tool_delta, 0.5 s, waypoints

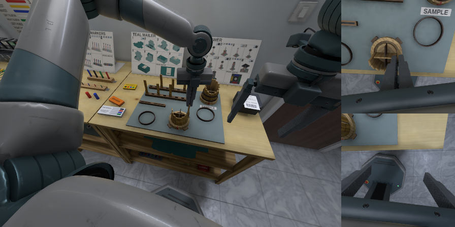R 249 276 192, 0 100 0, 93 0 -38, 128. L 88 379 388, 1 100 -1, 100 -1 -1, 4. Base. Camera 521, 0 76 65, 100 0 0

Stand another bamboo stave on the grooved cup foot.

R500500500500500500500 L499497507500500500496 B500500500
